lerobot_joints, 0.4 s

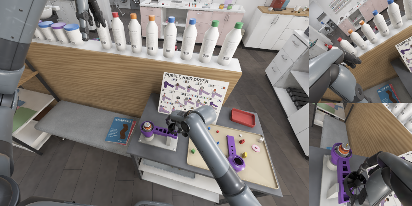R joints 5 16 -29 115 24 -74 -8, 493 -60 1033, -1 1 -100, 71 71 1, 33, tips 16 13 124, 26 79 125, 6 45 64, -14 42 57. L joints 59 59 -12 113 64 -112 44, 562 251 1471, 0 0 -100, -100 0 0, 96, tips 17 13 122, 29 -106 123, 6 -107 125, -18 -107 121. Torso joints 872. Base. Camera 128 8 1625, 66 7 -75, 10 -99 0
{"right_j1.pos": 5.3, "right_j2.pos": 16.2, "right_j3.pos": -28.7, "right_j4.pos": 115.2, "right_j5.pos": 23.8, "right_j6.pos": -74.0, "right_j7.pos": -7.8, "right_grip.pos": 34, "right_thumb_x.pos": 16.1, "right_thumb_y.pos": 12.6, "right_thumb_z.pos": 123.5, "right_index_x.pos": 26.5, "right_index_y.pos": 79.3, "right_index_z.pos": 124.9, "right_middle_x.pos": 5.6, "right_middle_y.pos": 44.7, "right_middle_z.pos": 64.0, "right_ring_x.pos": -13.5, "right_ring_y.pos": 42.3, "right_ring_z.pos": 56.7, "left_j1.pos": 59.2, "left_j2.pos": 58.5, "left_j3.pos": -11.7, "left_j4.pos": 113.4, "left_j5.pos": 63.7, "left_j6.pos": -112.1, "left_j7.pos": 43.5, "left_grip.pos": 100, "left_thumb_x.pos": 16.8, "left_thumb_y.pos": 12.6, "left_thumb_z.pos": 122.0, "left_index_x.pos": 29.1, "left_index_y.pos": -106.0, "left_index_z.pos": 123.5, "left_middle_x.pos": 5.6, "left_middle_y.pos": -106.9, "left_middle_z.pos": 124.6, "left_ring_x.pos": -18.0, "left_ring_y.pos": -107.0, "left_ring_z.pos": 121.0, "t1.pos": 872.5, "forward.pos": 0.0, "left.pos": 0.0, "turn_left.pos": 0.0}

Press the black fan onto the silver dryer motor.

{"right_j1.pos": 20.3, "right_j2.pos": 12.8, "right_j3.pos": -35.6, "right_j4.pos": 104.7, "right_j5.pos": 34.0, "right_j6.pos": -75.1, "right_j7.pos": -13.9, "right_grip.pos": 18, "right_thumb_x.pos": 19.7, "right_thumb_y.pos": 33.8, "right_thumb_z.pos": 120.4, "right_index_x.pos": 24.5, "right_index_y.pos": 59.3, "right_index_z.pos": 120.9, "right_middle_x.pos": 5.6, "right_middle_y.pos": 44.8, "right_middle_z.pos": 64.0, "right_ring_x.pos": -13.3, "right_ring_y.pos": 41.5, "right_ring_z.pos": 57.2, "left_j1.pos": 59.2, "left_j2.pos": 58.5, "left_j3.pos": -11.7, "left_j4.pos": 113.3, "left_j5.pos": 63.7, "left_j6.pos": -112.1, "left_j7.pos": 43.5, "left_grip.pos": 100, "left_thumb_x.pos": 16.8, "left_thumb_y.pos": 12.6, "left_thumb_z.pos": 122.0, "left_index_x.pos": 29.1, "left_index_y.pos": -106.0, "left_index_z.pos": 123.5, "left_middle_x.pos": 5.6, "left_middle_y.pos": -106.9, "left_middle_z.pos": 124.6, "left_ring_x.pos": -18.0, "left_ring_y.pos": -107.0, "left_ring_z.pos": 121.0, "t1.pos": 872.4, "forward.pos": 0.0, "left.pos": 0.0, "turn_left.pos": 0.0}
